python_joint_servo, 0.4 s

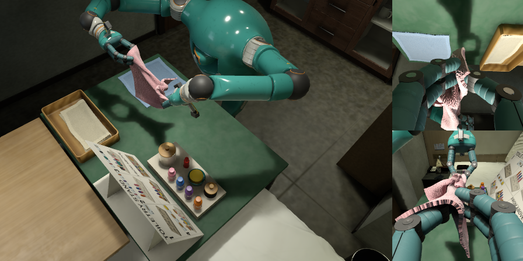R joints 100 71 -49 97 -24 51 -150, 516 -27 328, -8 98 -17, 100 8 0, 0, tips 0 -8 146, 12 5 147, -12 6 148. L joints 146 87 -102 96 -35 73 31, 509 179 267, -1 -62 -79, 100 -2 1, 0, tips 0 10 146, 12 -4 146, -12 -5 148. Torso joints 356. Base. Camera 942 719 1057, -43 -40 -81, -73 68 5
right.servo_j([1.747, 1.245, -0.851, 1.701, -0.425, 0.897, -2.620])
right.gripper.move(0.000)
right.move_thumb(0.000, -0.008, 0.146)
right.move_index(0.012, 0.005, 0.147)
right.move_middle(-0.012, 0.006, 0.148)
left.servo_j([2.551, 1.515, -1.781, 1.668, -0.604, 1.271, 0.546])
left.gripper.move(0.000)
left.move_thumb(0.000, 0.010, 0.146)
left.move_index(0.012, -0.004, 0.146)
left.move_middle(-0.012, -0.005, 0.148)
torso.move(0.356)
base.move(0.000, 0.000, 0.000)

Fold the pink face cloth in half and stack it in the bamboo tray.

right.move_thumb(0.000, 0.015, 0.133)
right.move_index(0.012, -0.014, 0.138)
right.move_middle(-0.012, -0.014, 0.138)
left.move_thumb(0.000, -0.014, 0.133)
left.move_index(0.012, 0.013, 0.138)
left.move_middle(-0.012, 0.015, 0.137)
